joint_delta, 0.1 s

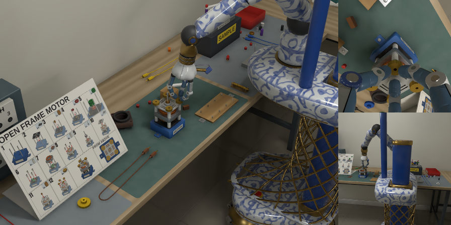R joints -89 40 -33 97 27 42 -63, 290 474 152, 10 11 -99, -31 95 8, 13, tips 0 -15 147, 13 7 147, -13 8 147. Torso joints 581. Base. Camera -621 1702 1257, 49 -62 -61, -79 -62 0

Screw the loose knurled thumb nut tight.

R542485561501438484256499t500500500i499501499m500500500 B500500500
